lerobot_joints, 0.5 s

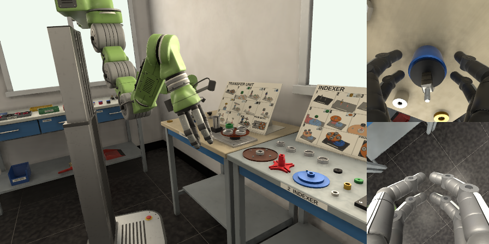R joints 70 30 10 91 133 148 167, 315 -697 239, 29 -22 -93, -36 -93 10, 4, tips 18 -10 147, 18 10 147, -18 10 147, -18 -10 147. L joints 18 17 25 53 39 -117 71, 555 347 33, 0 0 -100, -65 -76 0, 78, tips 18 47 147, 18 -47 146, -18 -47 146, -18 46 146. Torso joints 768. Base. Camera 153 -1280 455, 19 95 -26, 97 -21 -8
{"right_j1.pos": 70.1, "right_j2.pos": 29.7, "right_j3.pos": 9.8, "right_j4.pos": 91.5, "right_j5.pos": 132.7, "right_j6.pos": 147.6, "right_j7.pos": 167.2, "right_grip.pos": 3, "right_thumb_x.pos": 18.4, "right_thumb_y.pos": -9.9, "right_thumb_z.pos": 146.7, "right_index_x.pos": 18.4, "right_index_y.pos": 10.3, "right_index_z.pos": 147.0, "right_middle_x.pos": -18.4, "right_middle_y.pos": 10.3, "right_middle_z.pos": 147.0, "right_ring_x.pos": -18.4, "right_ring_y.pos": -9.9, "right_ring_z.pos": 146.9, "left_j1.pos": 17.7, "left_j2.pos": 17.2, "left_j3.pos": 25.0, "left_j4.pos": 52.9, "left_j5.pos": 39.3, "left_j6.pos": -116.9, "left_j7.pos": 70.6, "left_grip.pos": 62, "left_thumb_x.pos": 18.4, "left_thumb_y.pos": 47.2, "left_thumb_z.pos": 146.9, "left_index_x.pos": 18.4, "left_index_y.pos": -46.7, "left_index_z.pos": 146.5, "left_middle_x.pos": -18.4, "left_middle_y.pos": -46.7, "left_middle_z.pos": 146.4, "left_ring_x.pos": -18.4, "left_ring_y.pos": 46.5, "left_ring_z.pos": 146.4, "t1.pos": 768.3, "forward.pos": 0.0, "left.pos": 0.0, "turn_left.pos": 0.0}

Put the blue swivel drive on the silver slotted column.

{"right_j1.pos": 70.1, "right_j2.pos": 29.7, "right_j3.pos": 9.8, "right_j4.pos": 91.5, "right_j5.pos": 132.7, "right_j6.pos": 147.6, "right_j7.pos": 167.2, "right_grip.pos": 3, "right_thumb_x.pos": 18.4, "right_thumb_y.pos": -10.1, "right_thumb_z.pos": 146.5, "right_index_x.pos": 18.4, "right_index_y.pos": 9.9, "right_index_z.pos": 146.4, "right_middle_x.pos": -18.4, "right_middle_y.pos": 9.9, "right_middle_z.pos": 146.4, "right_ring_x.pos": -18.4, "right_ring_y.pos": -9.8, "right_ring_z.pos": 147.0, "left_j1.pos": 17.8, "left_j2.pos": 17.1, "left_j3.pos": 25.4, "left_j4.pos": 53.0, "left_j5.pos": 39.5, "left_j6.pos": -117.3, "left_j7.pos": 71.1, "left_grip.pos": 55, "left_thumb_x.pos": 18.4, "left_thumb_y.pos": 41.2, "left_thumb_z.pos": 146.9, "left_index_x.pos": 18.4, "left_index_y.pos": -40.6, "left_index_z.pos": 146.5, "left_middle_x.pos": -18.4, "left_middle_y.pos": -40.7, "left_middle_z.pos": 146.4, "left_ring_x.pos": -18.4, "left_ring_y.pos": 40.5, "left_ring_z.pos": 146.4, "t1.pos": 768.3, "forward.pos": 0.0, "left.pos": 0.1, "turn_left.pos": 0.0}
